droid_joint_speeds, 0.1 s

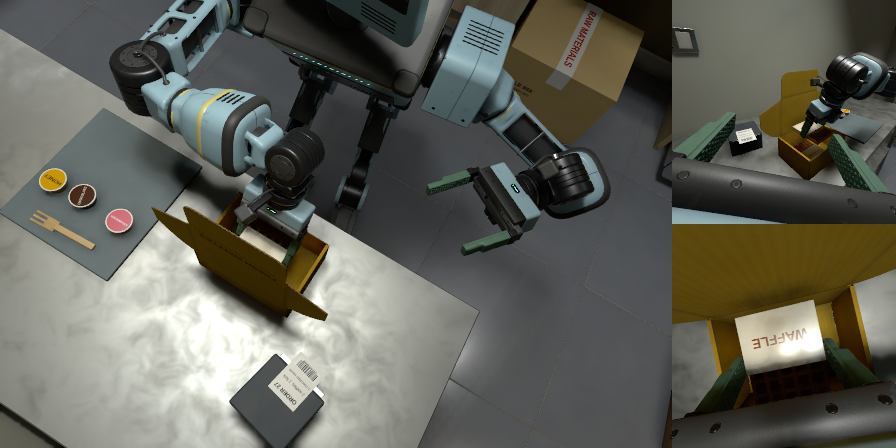R joints 134 5 -80 88 -104 102 88, 553 31 920, 36 -7 -93, -14 -99 2, 89. L joints 40 63 35 133 -72 51 -22, 447 300 1078, 67 -74 -7, -73 -65 -21, 110. Torso joints 265. Base. Camera 835 169 1752, -41 -4 -91, -38 92 13

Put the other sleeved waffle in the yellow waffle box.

[-0.13, 0.03, -0.09, 0.06, -0.11, -0.10, 0.04, 0.20, 0.01, 0.02, -0.02, 0.01, -0.01, -0.02, 0.01, 0.00, 0.000, 0.000, 0.000, 0.00]
